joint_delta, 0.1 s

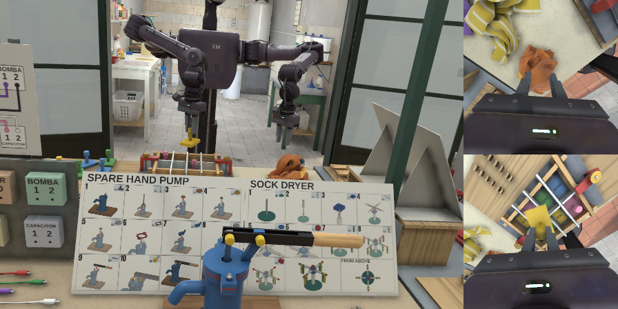R joints 109 18 -116 91 -70 17 21, 504 -67 227, 0 0 -100, -64 -77 1, 20. L joints 104 58 -115 98 -76 5 -102, 485 324 195, 0 0 -100, -77 -64 0, 38. Torso joints 833. Base. Camera 1979 -73 664, -93 11 -34, 9 99 8

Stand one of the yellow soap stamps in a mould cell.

R495392491405513539355480 B500500500
